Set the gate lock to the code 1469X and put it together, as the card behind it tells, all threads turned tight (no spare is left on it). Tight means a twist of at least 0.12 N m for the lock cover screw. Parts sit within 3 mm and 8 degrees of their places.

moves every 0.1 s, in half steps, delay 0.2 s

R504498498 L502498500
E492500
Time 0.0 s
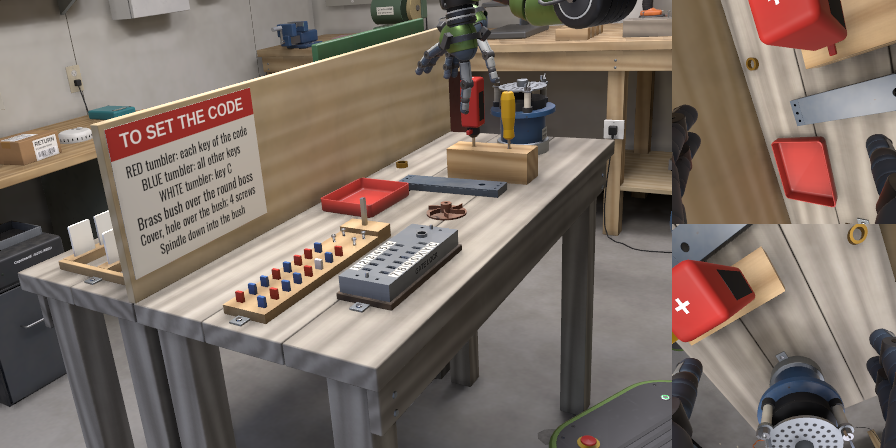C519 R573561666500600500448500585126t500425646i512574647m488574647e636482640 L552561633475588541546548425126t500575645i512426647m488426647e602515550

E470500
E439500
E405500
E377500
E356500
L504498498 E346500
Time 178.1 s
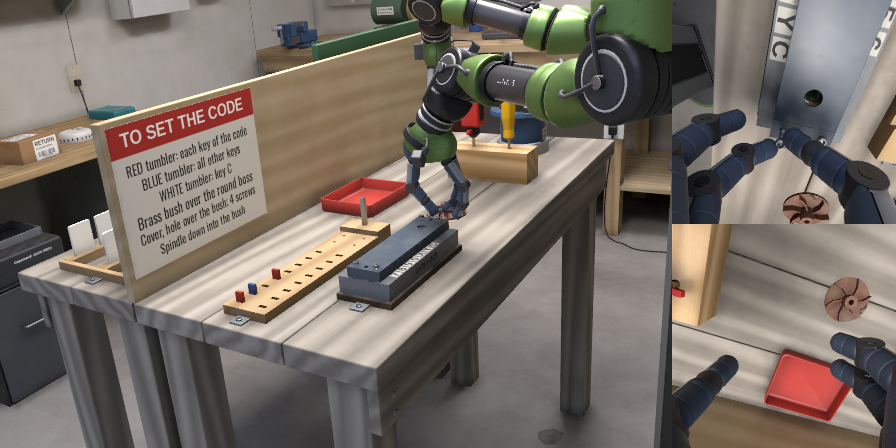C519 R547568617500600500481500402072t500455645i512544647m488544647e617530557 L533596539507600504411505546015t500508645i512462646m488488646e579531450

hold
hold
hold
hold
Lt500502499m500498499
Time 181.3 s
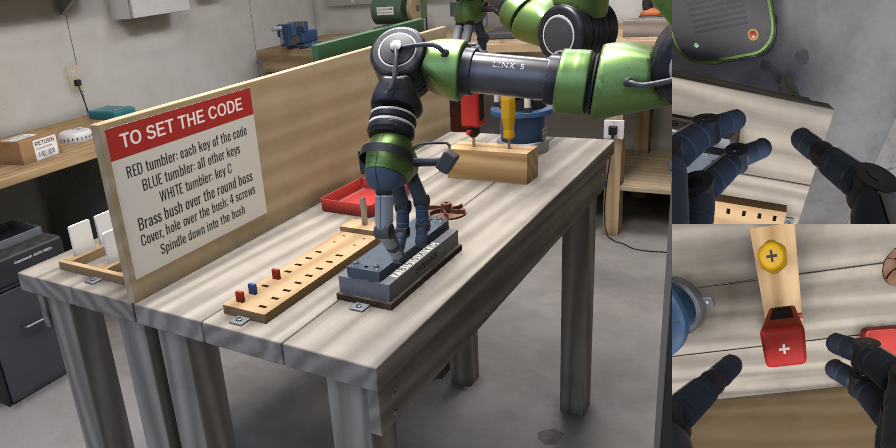C519 R570552647500600500441500419065t500458645i512541646m488540647e601531566 L510582459505600498466500406025t500514645i512462646m488484646e596529452

L511486317498422508500
L520488328500434509500
L523490358500450509500
L521494391501464506500
L514496432500478504500
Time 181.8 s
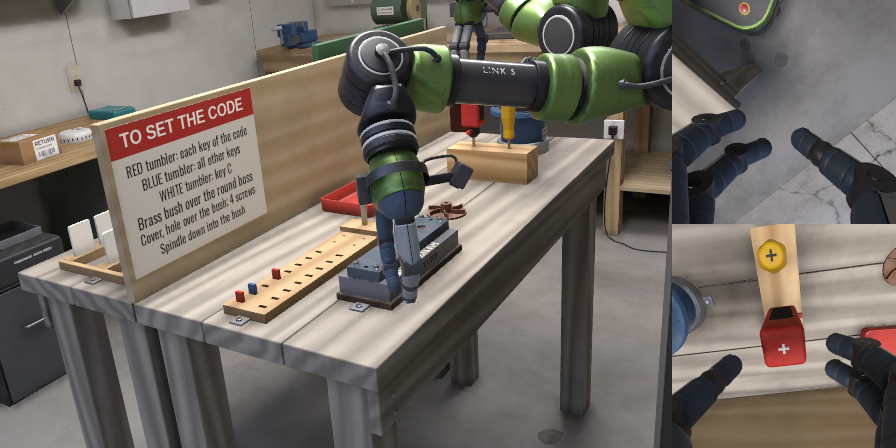C519 R569552647500600500441500419065t500458645i512541646m488540647e601531566 L510579426502600500518499402025t500514645i512462646m488484646e590530461

hold
hold
hold
hold
hold
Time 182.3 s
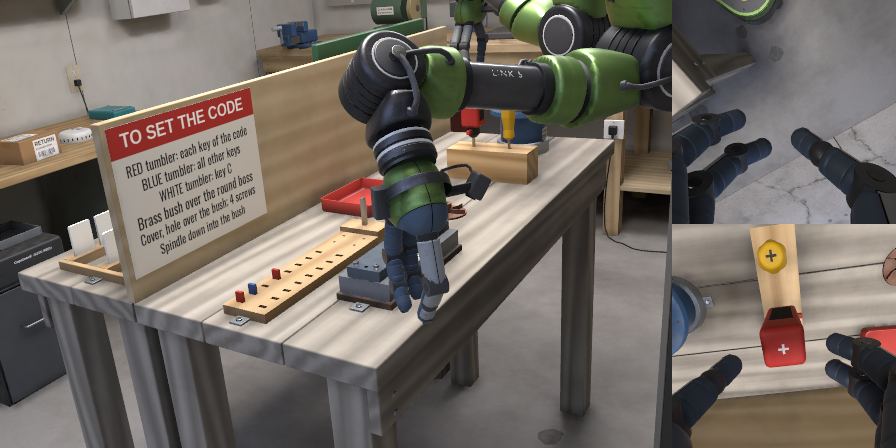C519 R569552647500600500441500419065t500458645i512541646m488540647e601531566 L512579418500600500527500404025t500514645i512462646m488484646e588530463

hold
L502500499
hold
R502500496
L503500501
hold
R502498499
L502500499
hold
R502502499
R501522502500496500500
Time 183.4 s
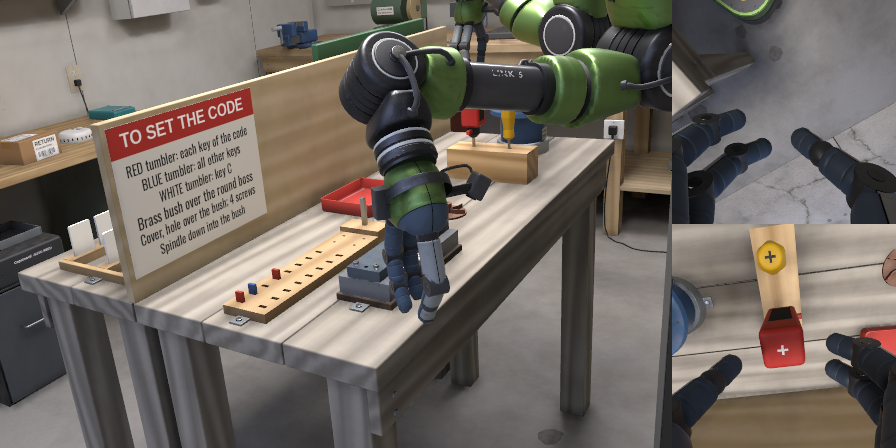C519 R569552647500600500441500419065t500458645i512541646m488540647e601531566 L512579418500600500527500404025t500514645i512462646m488484646e588530463

R499546503500494500500
R499578503500494500500
R499600503
R500614500
R502616499
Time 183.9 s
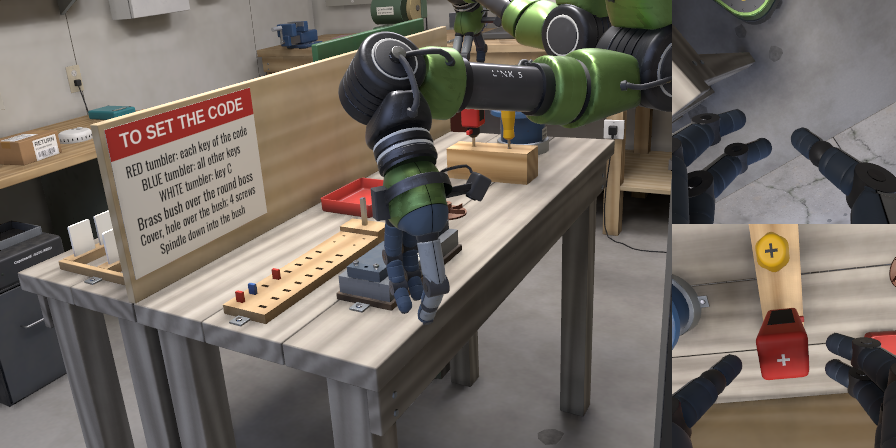C519 R569562648500600500443500418065t500458645i512541646m488540647e602531563 L512579418500600500527500404025t500514645i512462646m488484646e588530463

R502602499
R503582498
R503554498
hold
hold
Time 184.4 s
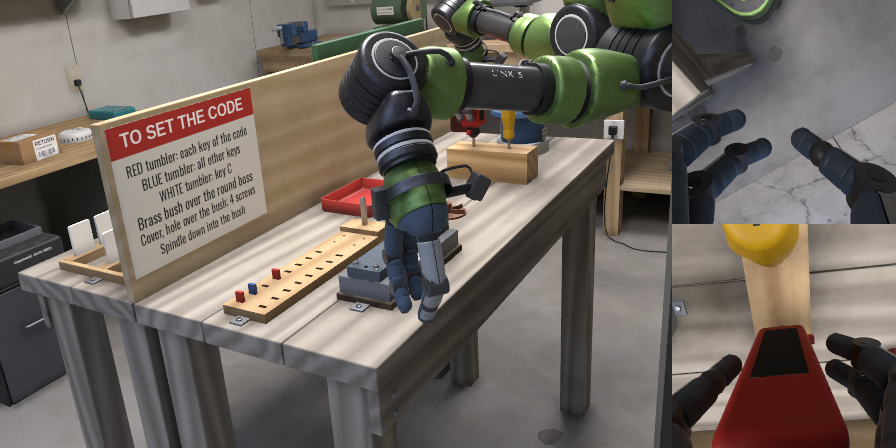C519 R569580648500600500443500418065t500458645i512541646m488540647e604531560 L512579418500600500527500404025t500514645i512462646m488484646e588530463

hold
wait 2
Rt500505500i500495500m500495499
hold
Rt500505500i500495500m500495500
Rt500505500i500495500m500495500
